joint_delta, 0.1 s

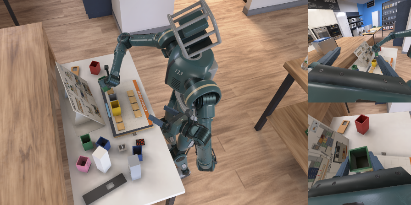R joints 70 39 -91 102 -141 115 133, 477 -300 142, 21 -70 -68, -96 -29 1, 53. L joints 14 46 53 133 -61 83 -33, 305 288 507, 58 -81 -7, -76 -50 -43, 110. Torso joints 492. Base. Camera 538 868 1411, -20 -57 -80, -95 31 2

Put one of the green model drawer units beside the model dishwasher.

R572425395450652503663490 L500499500500500501499500 B500500500
